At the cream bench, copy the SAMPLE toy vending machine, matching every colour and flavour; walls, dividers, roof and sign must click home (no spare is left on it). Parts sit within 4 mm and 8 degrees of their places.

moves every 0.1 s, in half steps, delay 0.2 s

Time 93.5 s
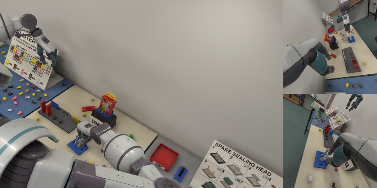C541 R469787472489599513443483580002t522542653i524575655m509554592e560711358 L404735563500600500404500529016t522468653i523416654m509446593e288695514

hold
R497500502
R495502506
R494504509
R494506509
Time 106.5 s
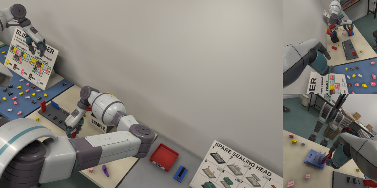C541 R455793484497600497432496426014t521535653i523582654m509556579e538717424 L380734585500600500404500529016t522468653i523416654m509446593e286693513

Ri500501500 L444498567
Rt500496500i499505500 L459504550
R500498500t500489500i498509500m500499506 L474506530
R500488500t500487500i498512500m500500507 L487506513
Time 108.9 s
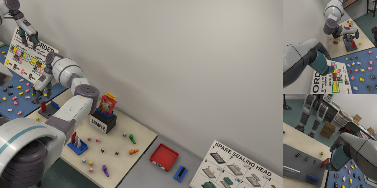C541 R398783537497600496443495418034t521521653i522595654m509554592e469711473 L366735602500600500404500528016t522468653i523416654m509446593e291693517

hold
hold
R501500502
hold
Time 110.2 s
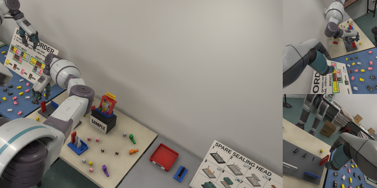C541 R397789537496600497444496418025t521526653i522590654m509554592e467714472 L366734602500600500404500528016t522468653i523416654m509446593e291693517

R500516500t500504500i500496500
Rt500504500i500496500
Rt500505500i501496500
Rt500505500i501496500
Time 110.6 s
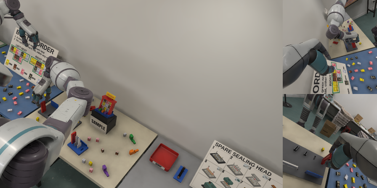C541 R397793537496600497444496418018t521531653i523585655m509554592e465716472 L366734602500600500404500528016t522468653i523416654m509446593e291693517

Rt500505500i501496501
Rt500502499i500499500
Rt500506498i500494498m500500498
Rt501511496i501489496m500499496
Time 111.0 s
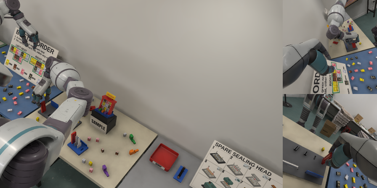C541 R397793537497600497444496418013t522535654i523582655m509554592e465716472 L366734602500600500404500528016t522468653i523416654m509446593e291693517

Rt501513496i502487496
Rt501513497m500500496
Rm500500496
Rm500500496
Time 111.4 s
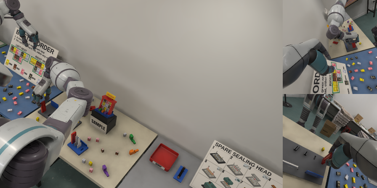C541 R397793537497600497444496418011t522536653i523581654m509554589e465716472 L366734602500600500404500528016t522468653i523416654m509446593e291693517

Rm500500496
hold
Rm500500496
hold
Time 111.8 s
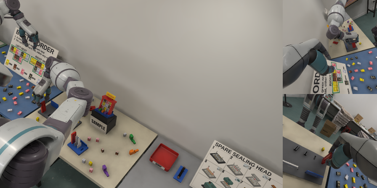C541 R397793537497600497444496418011t521536653i523581654m509554584e465716472 L366734602500600500404500528016t522468653i523416654m509446593e291693517

hold
R500496500m500501498
R500488500
R503472498
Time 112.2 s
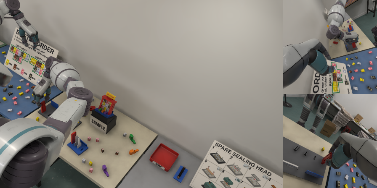C541 R397793537497600497444496418011t521536653i523581654m509554580e465716472 L366734602500600500404500528016t522468653i523416654m509446593e291693517

R511458495e528476503
R533454488e554474497
R558458478e578482486
R586474466498502501500e599494471
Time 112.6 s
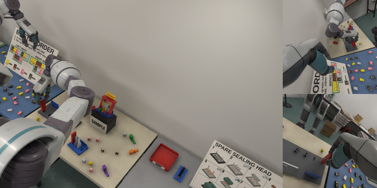C541 R399786537497600498444496418012t521536653i523581654m509555579e472712472 L366734602500600500404500528016t522468653i523416654m509446593e291693517

R607484459498504501500e610496459
R618494454498504501500e613500450
R619496451497504499500e608500446
R617498452497504499500e603500442
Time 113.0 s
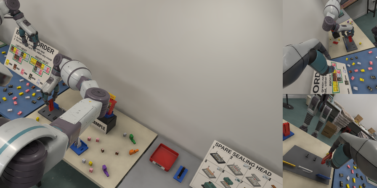C541 R418781530497600498442497418012t521536653i523581654m509555579e495711464 L366734602500600500404500528016t522468653i523416654m509446593e291693517

R618496454497504499500e597496439
R620498452497504499500e592494435
R619498451e586492434
R617498448498504501500e583490429
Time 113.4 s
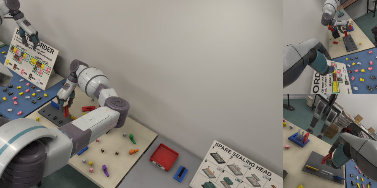C541 R443781520497600498440497420012t521536653i523581654m509555579e516710451 L366734602500600500404500528016t522468653i523416654m509446593e291693517

R614496444e578490426
R610496438499504498500t502513497m500501499e573490422
R598500431e567492421
R569500424499504498500e561494422
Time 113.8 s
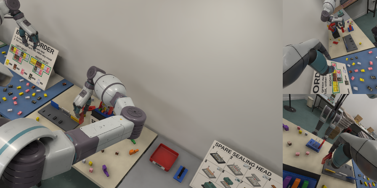C541 R467780509497600498438497422012t521536653i523581654m509555579e533708435 L366734602500600500404500528016t522468653i523416654m509446593e291693517

R536498418e553496425
R496498409497504499500e543500432
R465498405e533504439
R452508414498502501500e522512451
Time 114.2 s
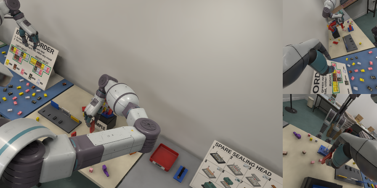C541 R480780492498600499436498423012t522536653i523581654m509556578e545707419 L366735602500600500404500528016t522468653i523416654m509446593e291693517

R456520431498502501500e512516465
R470534455
R484538477
R494534492
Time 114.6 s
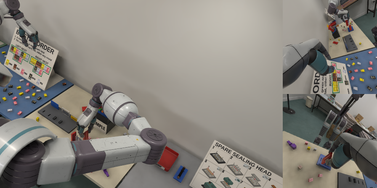C541 R471782475498600498434498424012t522536653i523581654m509556578e548710411 L366734601500600500404500528016t522468653i523416654m509446593e291693517

R499526498
R500512500
hold
hold
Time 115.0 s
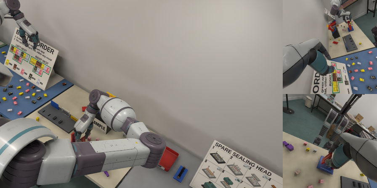C541 R470789473498600498434497425012t522536653i523581654m509556578e548713410 L366734602500600500404500528016t522468653i523416654m509446593e291693517

R498502501
hold
R500500500
hold
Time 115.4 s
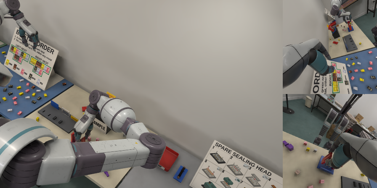C541 R470789473498600498434497425012t522536653i523581654m509556578e547713410 L366734602500600500404500528016t522468653i523416654m509446593e291693517

hold
R500500500
hold
hold
R500502500500502500500
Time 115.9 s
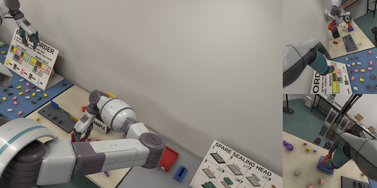C541 R470789473498600498434497425012t522536653i523581654m509556578e548713410 L366734602500600500404500528016t522468653i523416654m509446593e291693517

R497502499
R497504499501502502500
R497506499
R499508498
R500506500498500501500
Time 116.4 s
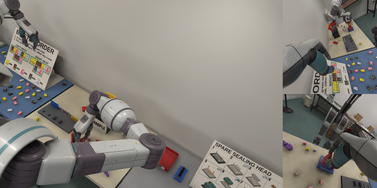C541 R469790473497600498433497426012t522536653i523581654m509556578e548714409 L366734602500600500404500528016t522468653i523416654m509446593e291693517

hold
R500500500
hold
hold
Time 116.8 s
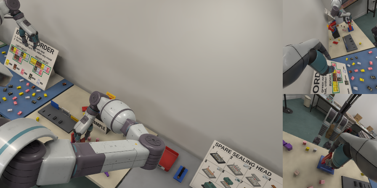C541 R469791473497600497433496426012t522536653i523581654m509556578e547715409 L366734602500600500404500528016t522468653i523416654m509446593e291693517

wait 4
R500502500
hold
R498504501
R498506501
R500508500
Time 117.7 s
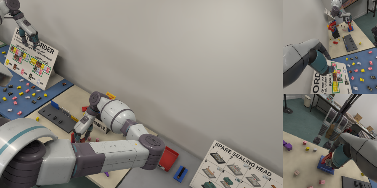C541 R469791473496600498433496426012t522536653i523581654m509556578e547715409 L366734602500600500404500528016t522468653i523416654m509446593e291693517

R500506500
R500506500
R500506500
R500508500
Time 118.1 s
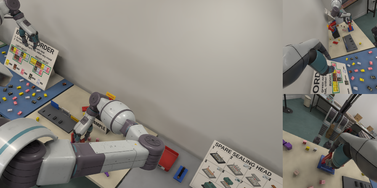C541 R469793473496600497433496426012t522536653i523581654m509556578e547716410 L366734602500600500404500528016t522468653i523416654m509446593e291693517

R500506500
R500506500
hold
R500500500
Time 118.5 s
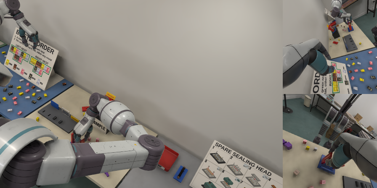C541 R469793473496600498433496426012t522536653i523581654m509556578e547716409 L366734602500600500404500528016t522468653i523416654m509446593e291693517

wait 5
Rt502509498i501492498
Rt500502500i500498500
Rt500499500i500501500
hold
Rt500499500i500501500
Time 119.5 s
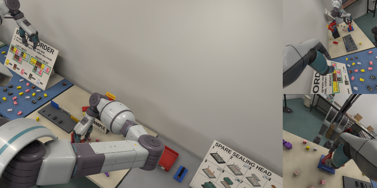C541 R469793473496600497433496426015t522534653i523582654m509556578e547716409 L366734602500600500404500528016t522468653i523416654m509446593e291693517

Ri500501500
Rt500496500i499504500
Rt500492500i499507500m500499505
Rm500498509
Rt500496500m500499510
Rm500500508
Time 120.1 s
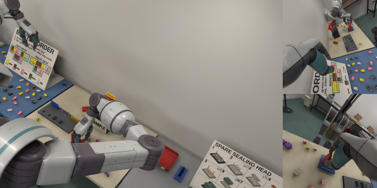C541 R469793473497600498433496426024t522527653i522589654m509555583e547716409 L366734602500600500404500528016t522468653i523416654m509446593e291693517

Rm500500506
hold
hold
R500498500
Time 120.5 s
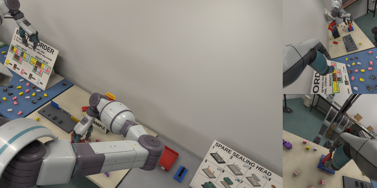C541 R469793473496600498433496426025t522526653i522590654m509554592e547716409 L366734602500600500404500528016t522468653i523416654m509446593e291693517

R500488500
R502476499
R502456499501502502500
R507446493502504503500
R524452482504506507500
